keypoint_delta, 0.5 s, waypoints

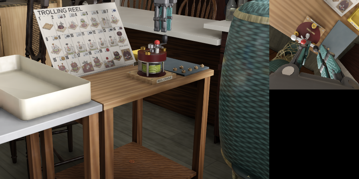R 114 266 1548, -1 100 0, 47 0 88, 32. Camera 473, 0 33 95, 100 -1 0

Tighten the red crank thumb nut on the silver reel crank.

R504509507499500504504499500
